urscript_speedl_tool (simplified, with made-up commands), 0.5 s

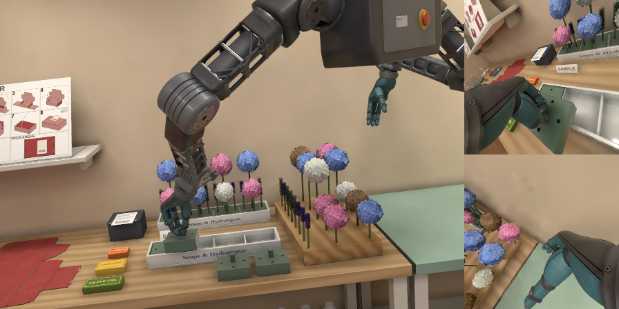R 487 277 1638, -19 84 -52, -20 48 85, 96, tips 15 -12 123, 21 106 124, 4 106 125, -13 107 122. L -211 500 1304, 1 100 -1, 79 -1 -61, 4, tips 15 -36 124, 25 -56 126, 6 -53 125, -10 -42 56. Base. Camera 617, -2 21 98, 99 11 0

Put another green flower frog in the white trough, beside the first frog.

right: speedl(in_tool([0.000, 0.000, 0.000, 0.00, 0.00, 0.00]), a=5)
right: rq_move(0)
right: set_thumb([0.000, 0.000, 0.000])
right: set_index([0.000, 0.000, 0.000])
right: set_middle([0.000, 0.000, 0.000])
right: set_ring([0.000, 0.000, 0.000])
left: speedl(in_tool([0.127, -0.009, 0.014, 0.00, 0.00, 0.00]), a=5)
left: rq_move(255)
left: set_thumb([0.000, 0.000, 0.000])
left: set_index([0.000, 0.000, 0.000])
left: set_middle([0.000, -0.003, -0.001])
left: set_ring([0.000, 0.000, 0.000])
set_base([0.000, 0.000, 0.000])
